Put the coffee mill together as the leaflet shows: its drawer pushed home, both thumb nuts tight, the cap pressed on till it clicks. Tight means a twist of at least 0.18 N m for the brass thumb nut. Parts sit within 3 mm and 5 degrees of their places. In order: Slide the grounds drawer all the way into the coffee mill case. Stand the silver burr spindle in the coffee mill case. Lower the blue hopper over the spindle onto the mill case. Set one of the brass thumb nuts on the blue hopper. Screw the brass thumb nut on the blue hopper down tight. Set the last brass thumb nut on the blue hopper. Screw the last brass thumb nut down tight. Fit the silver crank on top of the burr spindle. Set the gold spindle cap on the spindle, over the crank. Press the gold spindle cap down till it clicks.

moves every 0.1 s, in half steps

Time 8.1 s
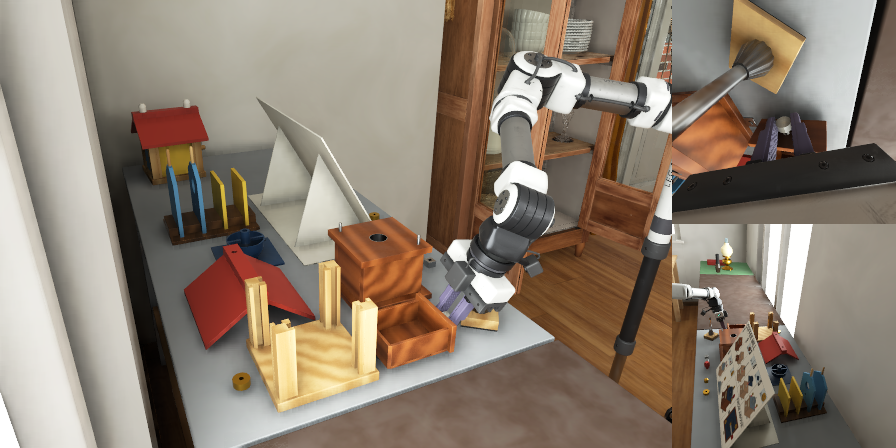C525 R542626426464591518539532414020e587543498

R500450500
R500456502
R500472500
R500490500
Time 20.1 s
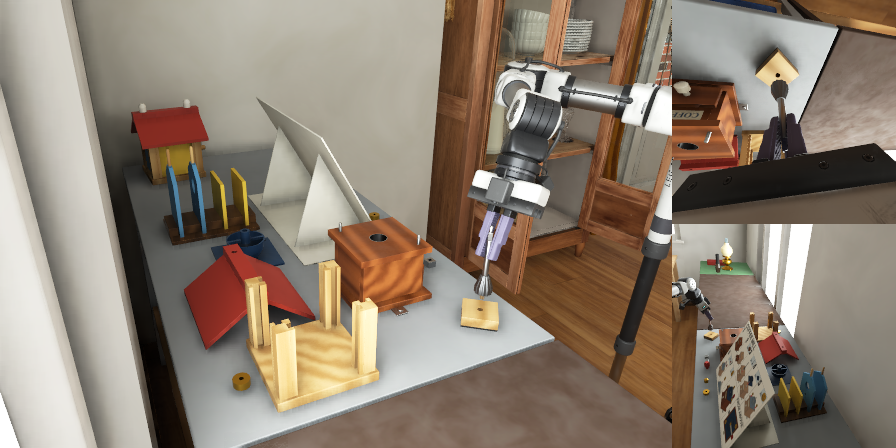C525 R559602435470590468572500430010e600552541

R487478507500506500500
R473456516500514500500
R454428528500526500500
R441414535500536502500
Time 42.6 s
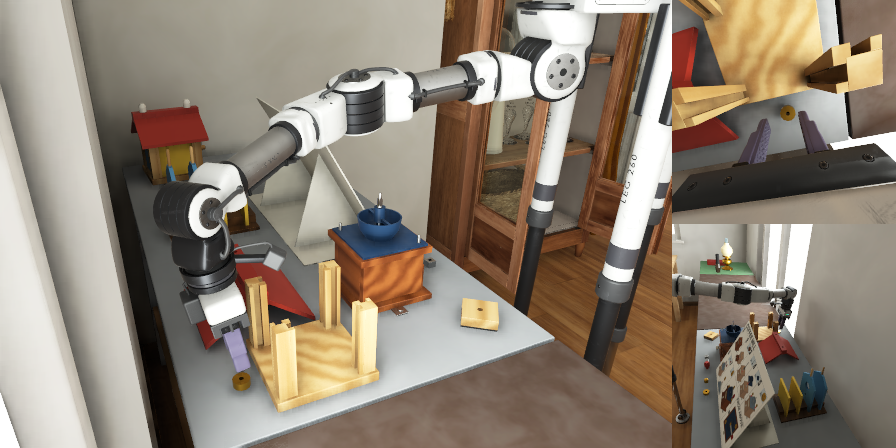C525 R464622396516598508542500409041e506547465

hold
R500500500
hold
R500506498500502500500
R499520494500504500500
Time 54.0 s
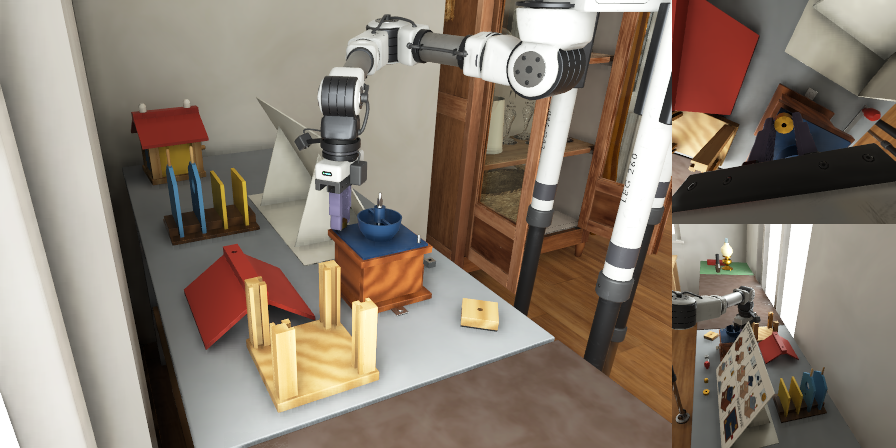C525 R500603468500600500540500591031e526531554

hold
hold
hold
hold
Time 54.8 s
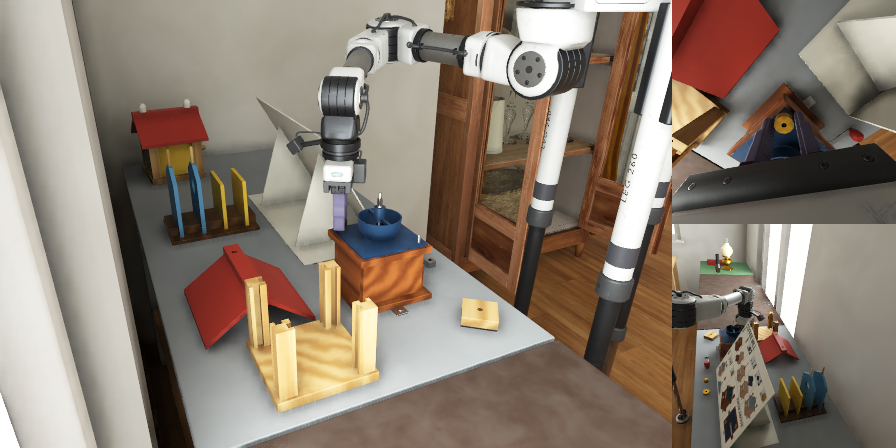C525 R500603468500600500502500600030e526530553

R500498500500394500500
R500498500500394500500
R500500500500392500500
R500500500500392500500
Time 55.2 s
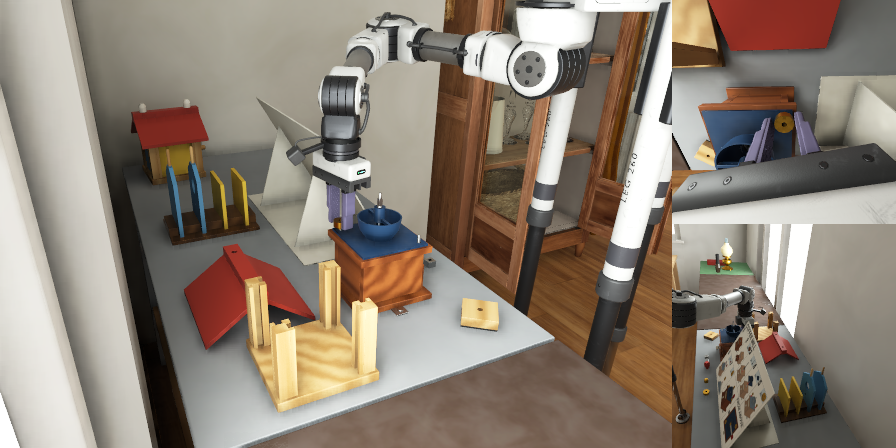C525 R500603468500600500432500573030e526530553

R500500500500394500500
R500498500500394500500e502500504
R500498500500394500500
R500500500500392500500
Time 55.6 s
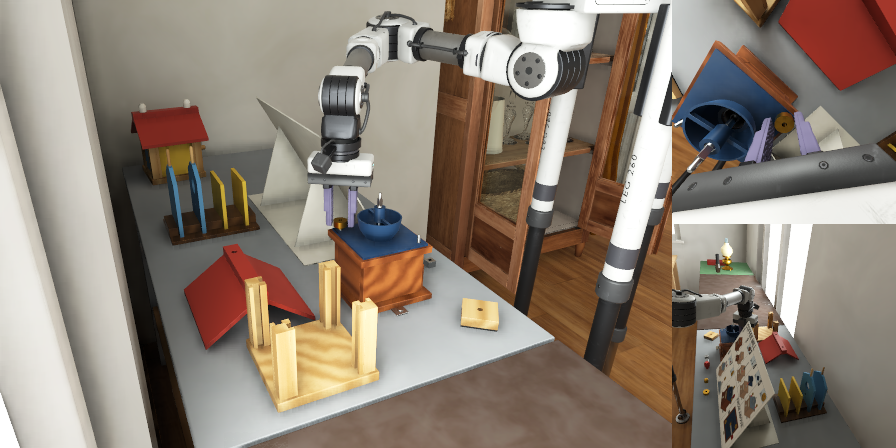C525 R500603468500600500400500507030e526529553

R500500500500392500500
R500500500500394500500
R500498500500394500500
R500500500500394500500e500504500
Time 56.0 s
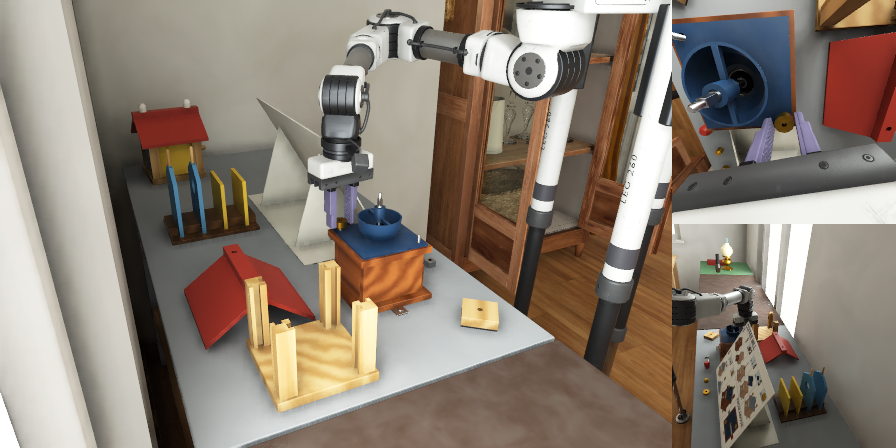C525 R500603468500600500423500436030e526528553

R500500500500392500500
R500500500500392500500
R500498500500394500500
R500500500500394500500
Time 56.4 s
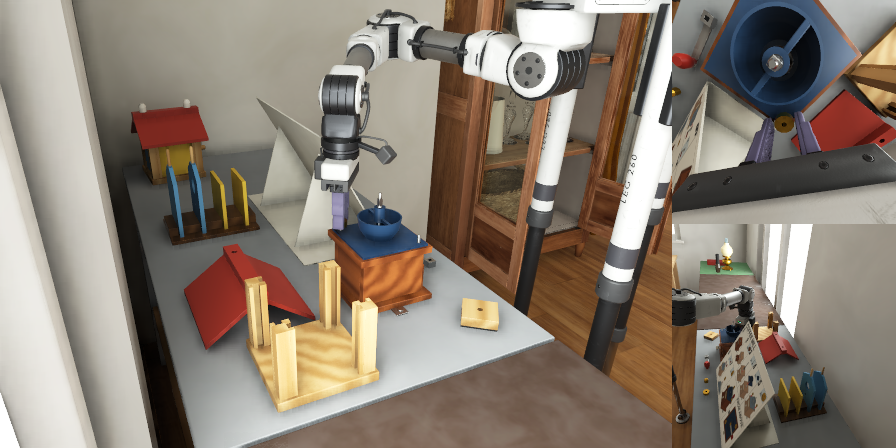C525 R500603468500600500489500401030e526528553

R500500500500394500500
R500500500500394500500e500504500
R500498500500420500500
R500500500500460500500
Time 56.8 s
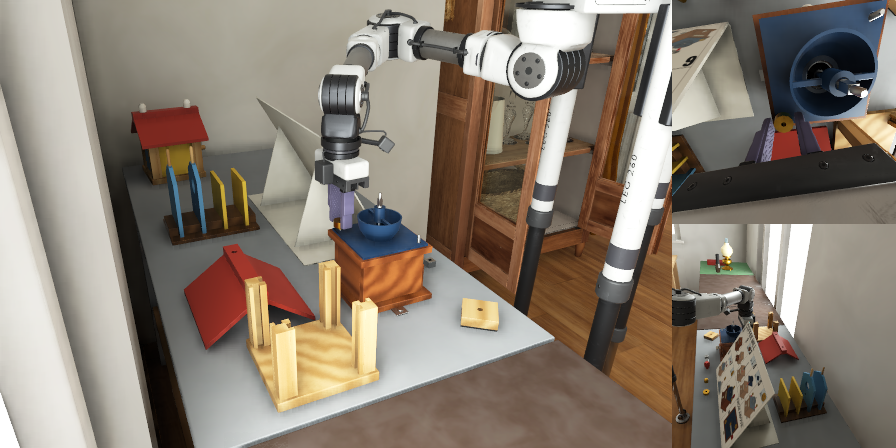C525 R500602468500600499555500417030e526529554

hold
R500500500
R500500500500500500471
hold
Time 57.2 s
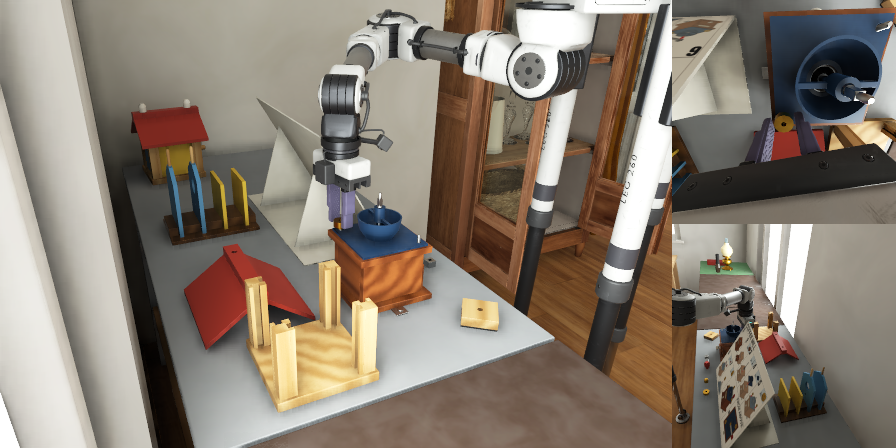C525 R500602468500600500559500420030e526529554

hold
R500500500
hold
R500500500500528500500
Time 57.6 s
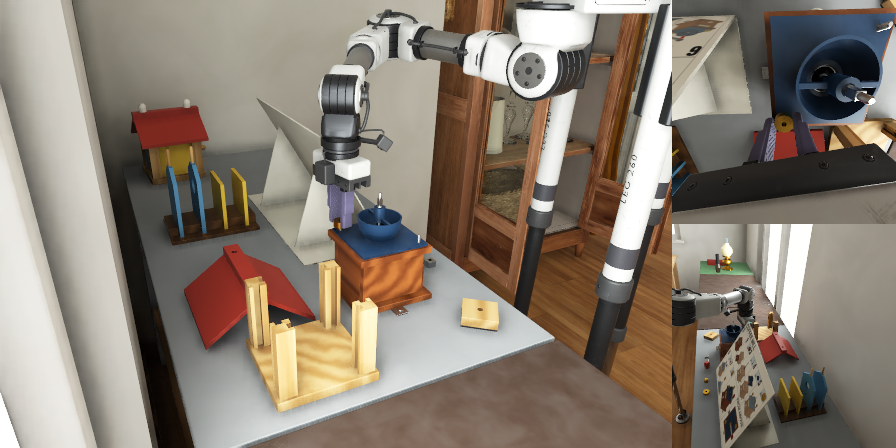C525 R500602468500600500558500419025e526529554

R500500500500568500500
R500500500500596500500
R500500500500606500500
R500500500500606498500
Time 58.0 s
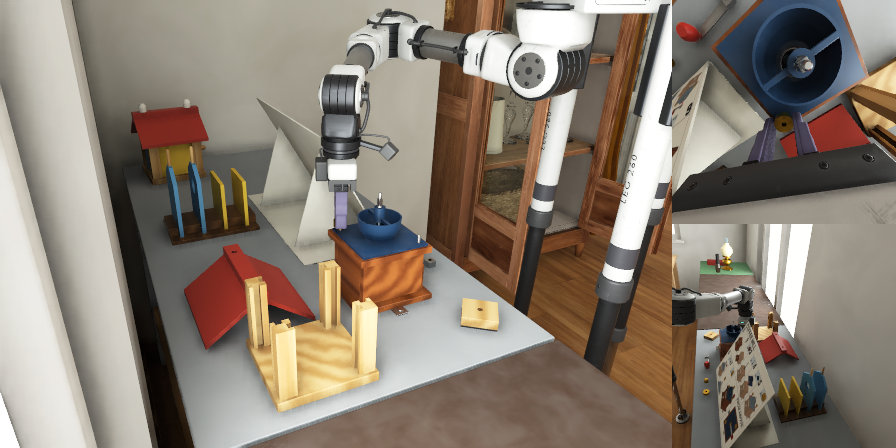C525 R500602468500600500495500400025e526528553

R500500500500606498500e500508502
R500500500500608500500
R500500500500608500500
R500500500500606500500
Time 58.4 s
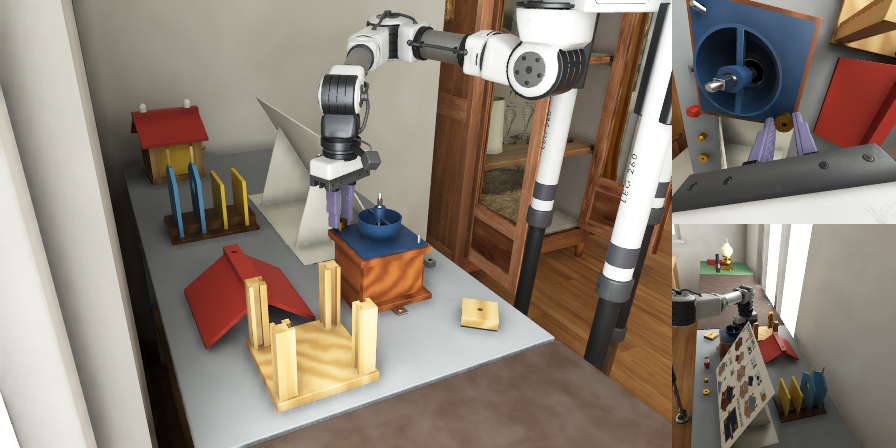C525 R500603468500600499428500431025e526529554

R500500500500606500500
R500500500500608500500
R500500500500608500500
R500500502500606500500
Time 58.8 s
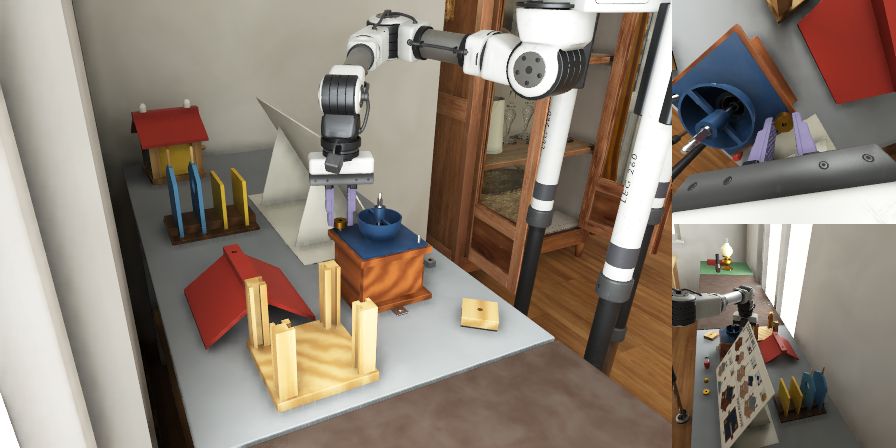C525 R500603468500600500400500500025e526529553

R500500502500606500500e500506498
R500500500500608498500
R500500500500608498500
R500500500500606500500
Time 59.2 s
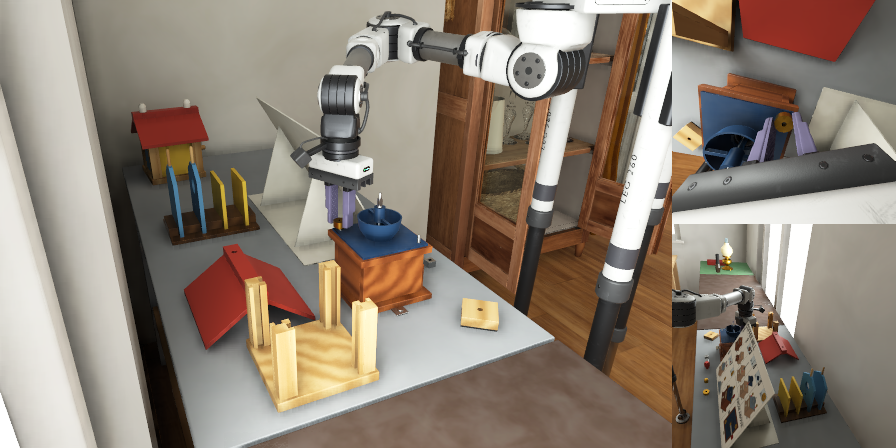C525 R500603468500600499428500569025e526530554

R500500500502606500500
R500500500500606500500e500506500
R500500500500608500500
R500500500500608500500
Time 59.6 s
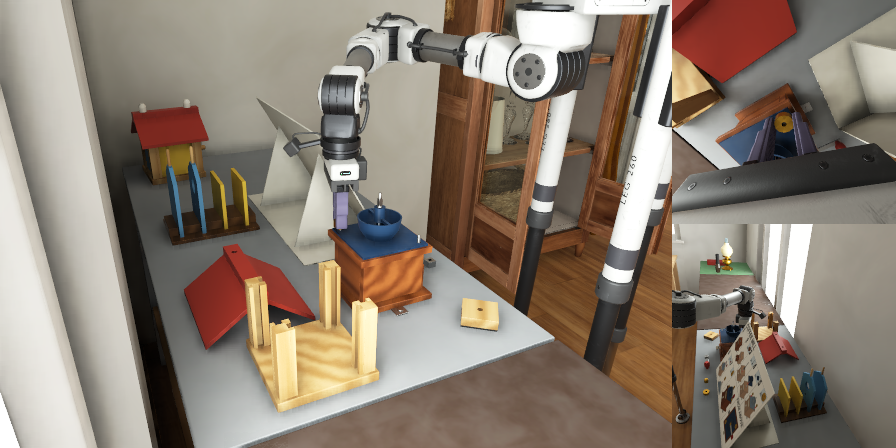C525 R500603468500600500496500600025e526530554

R500500500500606500500
R500500500500580500500
R500500500500540498500
hold
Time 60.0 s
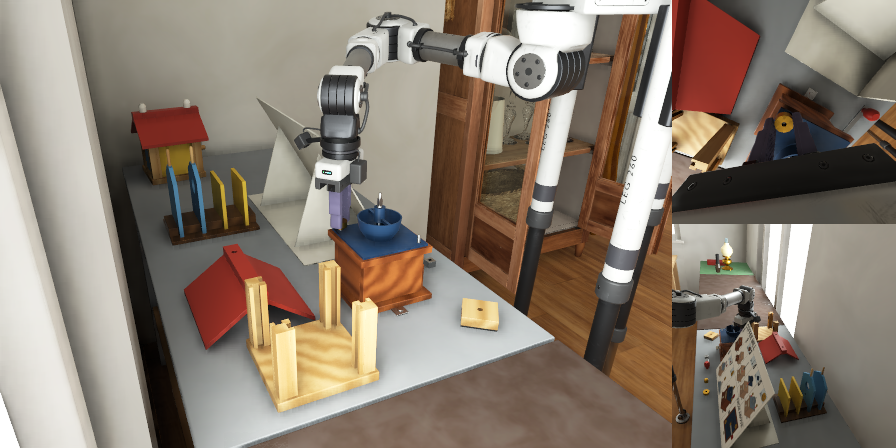C525 R500603468500600500540500592025e526530554

hold
R500500500500500500510
R500500500500500500505
hold
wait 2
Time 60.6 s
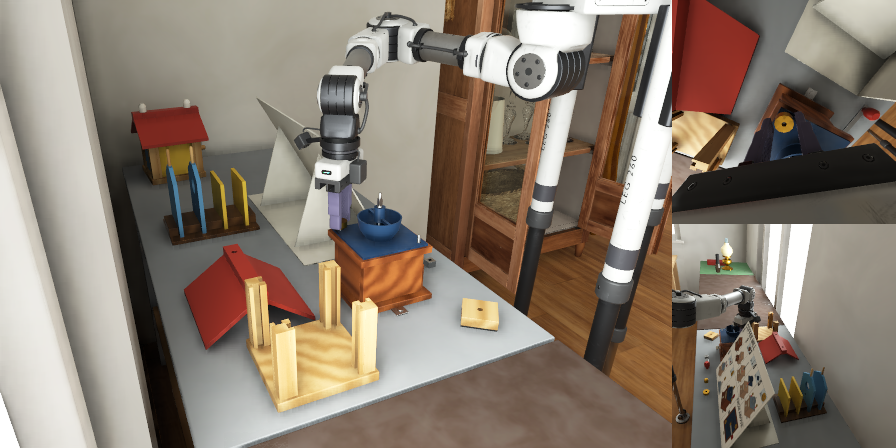C525 R500603468500600500540500592030e526530554

hold
R500500500500490500500
R500500500500454500500
R500500500500416500500
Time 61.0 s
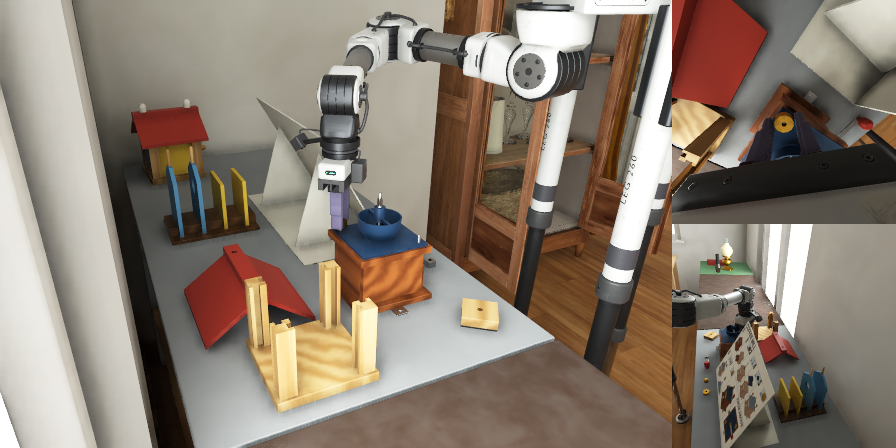C525 R500603468500600500520500598030e526530553

R500500500500396500500
R500500500500394500500e500504502
R502500500500394500500
R500500500500394500500
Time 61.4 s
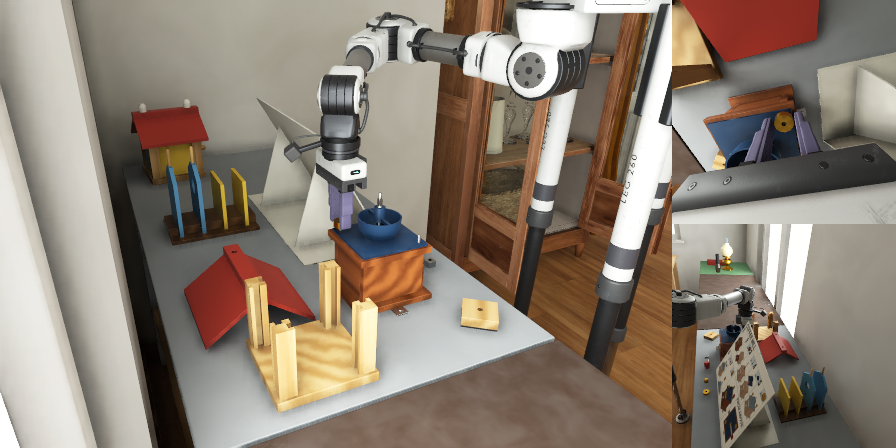C525 R500603468500600500448500585030e526530553

R500500500500392500500
R500500500498392500500
R500500500498394500500
R500500500500394500500
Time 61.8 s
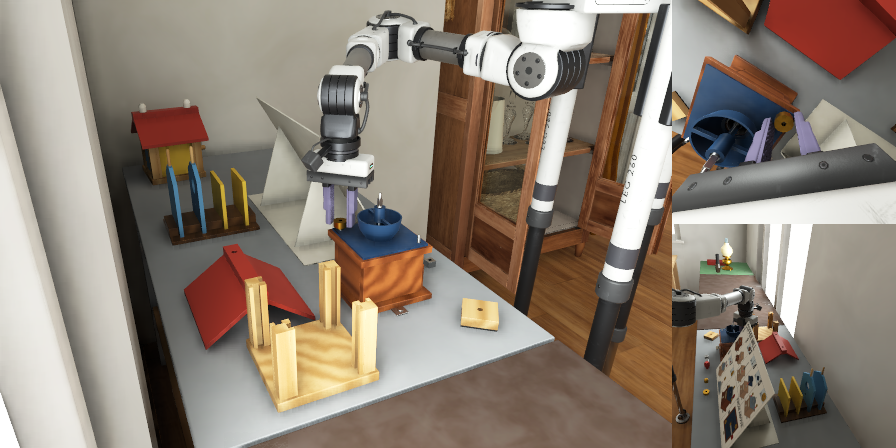C525 R500603468500600500403500525030e526529554

R500500500500394500500
R500500500500394500500
R500500500500394500500e500504500
R500500500500392500500
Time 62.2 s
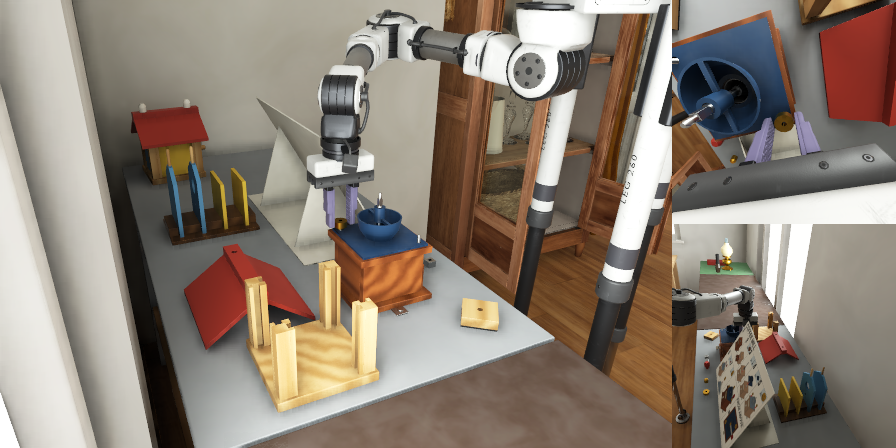C525 R500603468500600500412500452030e526529553

R500500500500392500500
R500500500500394500500
R500500500500394500500
R500500500500392500500
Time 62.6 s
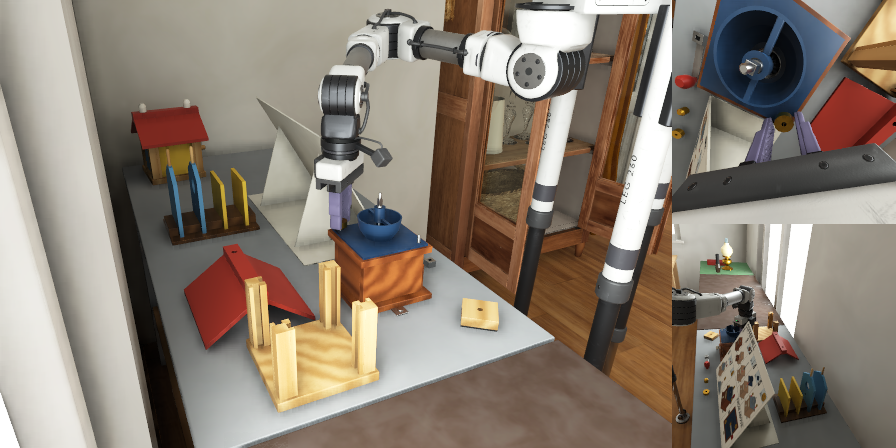C525 R500603468500600500470500405030e526528553

R500500500500392500500
R500500500500394500500
R500500500500394500500
R500500500500404500500e500508502
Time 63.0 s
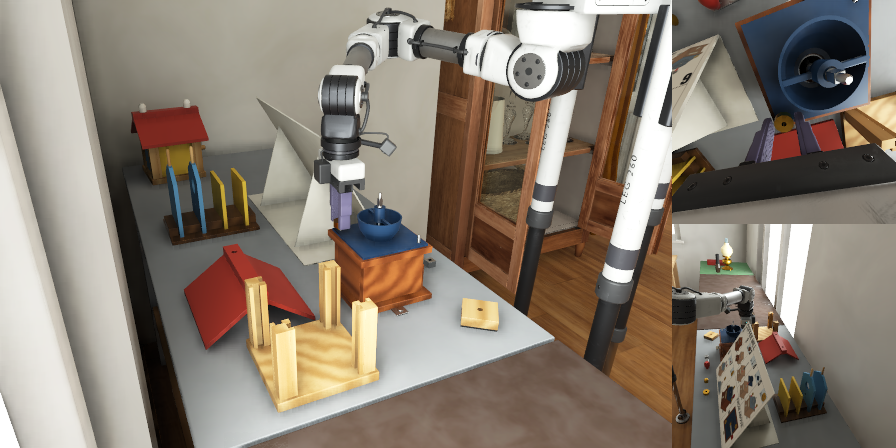C525 R500603468500600500544500410030e526528553

R500500500500440500500
R500500500500476500500
hold
hold
R500500500500502500471
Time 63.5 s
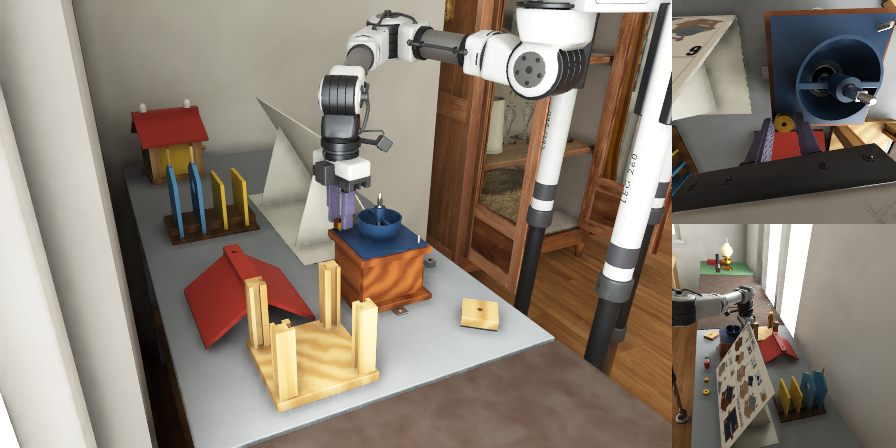C525 R500603468500600500560500420030e526529553

hold
hold
hold
hold
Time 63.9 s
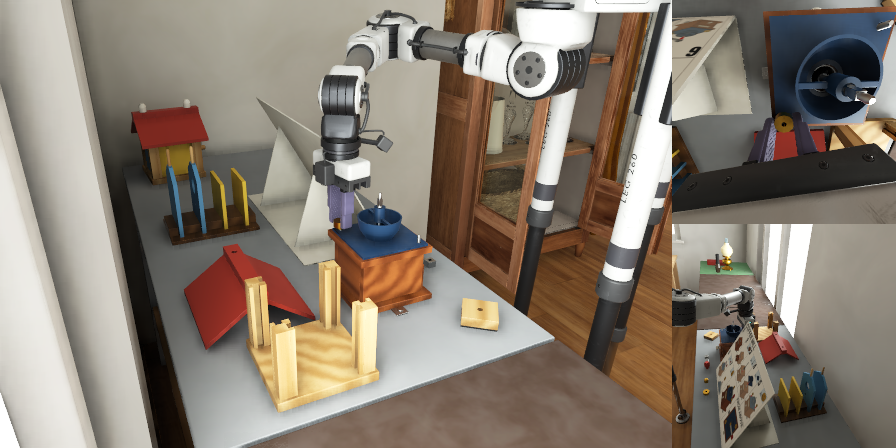C525 R500603468500600500559500419025e526529553

hold
R500500500500510500500
R500500500500546500500
R500500500500584500500
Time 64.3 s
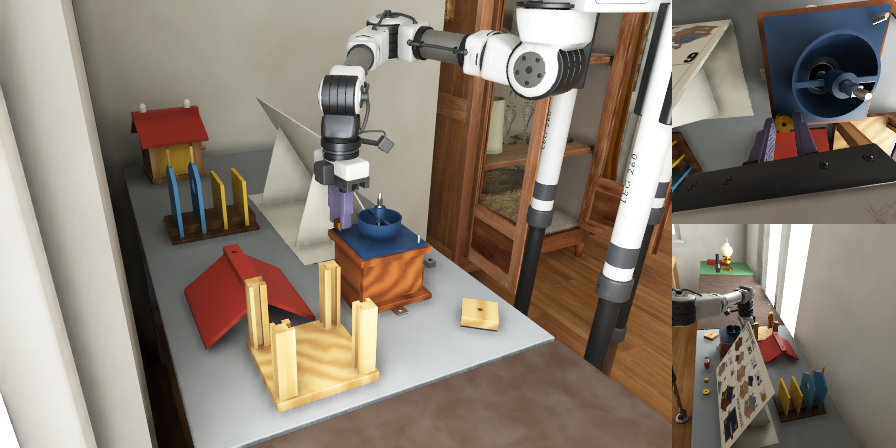C525 R500603468500600500548500412025e526529553

R500500500500602500500
R500500500500606500500
R500500500500606500500
R500500500500606500500
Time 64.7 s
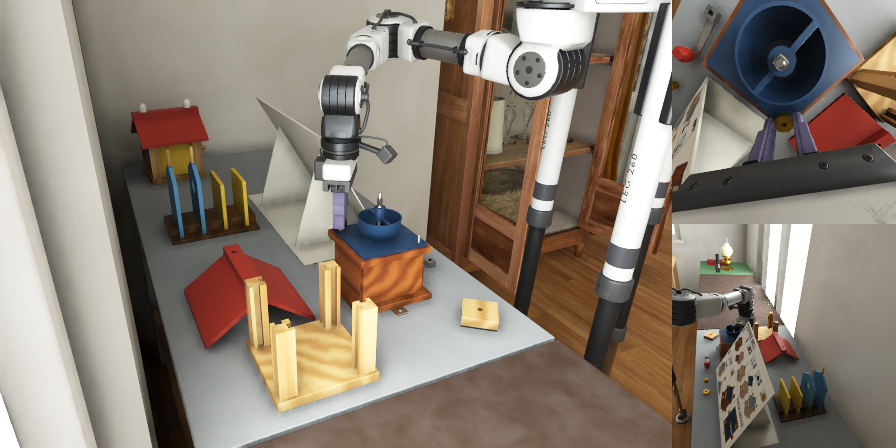C525 R500603468500600500476500403025e526529553

R500500500500608500500
R500500500500608500500
R500500500500606500500e500508500
R500500500500606500500
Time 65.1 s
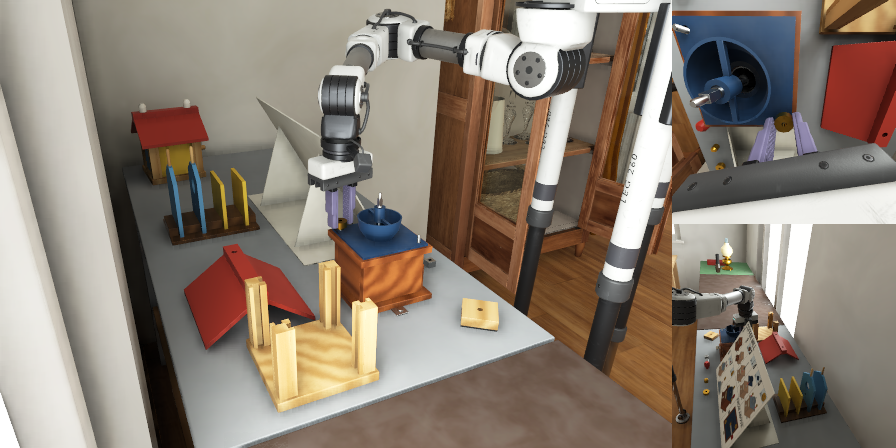C525 R500603468500600500416500446025e526529553

R500500500500608500500
R500500500500608500500
R500500500500606500500
R500500500500606500500
